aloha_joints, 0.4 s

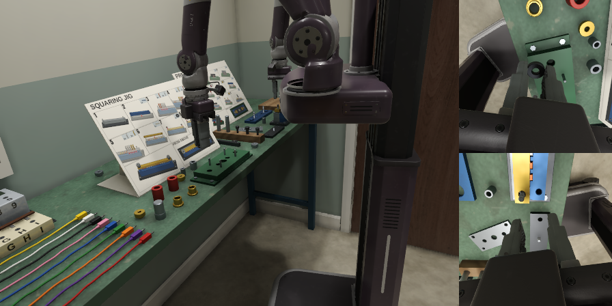R joints 57 13 43 107 1 17 34, 223 -440 953, 0 0 -100, -100 3 0, 31. L joints -7 23 26 117 -3 14 61, 361 155 958, 0 1 -100, 78 -62 -1, 21. Torso joints 790. Base. Camera 24 952 1263, 29 -88 -37, -96 -28 -8
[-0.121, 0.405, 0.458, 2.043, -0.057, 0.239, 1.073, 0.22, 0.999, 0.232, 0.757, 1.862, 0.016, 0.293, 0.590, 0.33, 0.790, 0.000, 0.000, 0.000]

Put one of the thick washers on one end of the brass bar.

[-0.198, 0.397, 0.466, 2.054, 0.018, 0.230, 0.997, 0.10, 1.000, 0.232, 0.757, 1.862, 0.018, 0.294, 0.586, 0.33, 0.790, 0.000, 0.000, 0.000]
